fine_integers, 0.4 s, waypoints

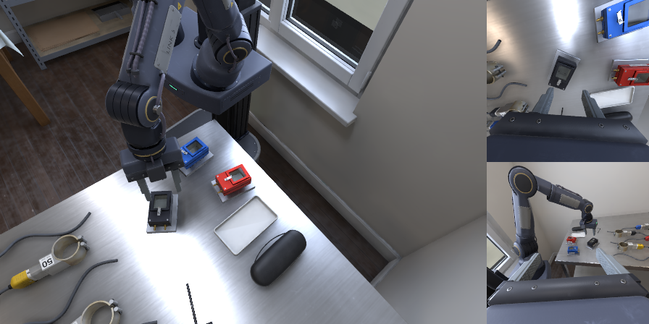R 394 -45 371, -17 93 -32, 98 14 -13, 110. L 465 405 121, 9 20 -98, -91 41 0, 55. Camera 586 715 712, -43 -34 -84, -69 72 6
39351,-4497,37139,-13688,-14421,-8360,11000,46516,40540,12060,-16016,24730,1750,5503

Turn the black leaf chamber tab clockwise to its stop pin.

39285,-4452,37129,-13683,-14429,-8370,11000,46169,39767,17950,-16036,24741,1772,5503
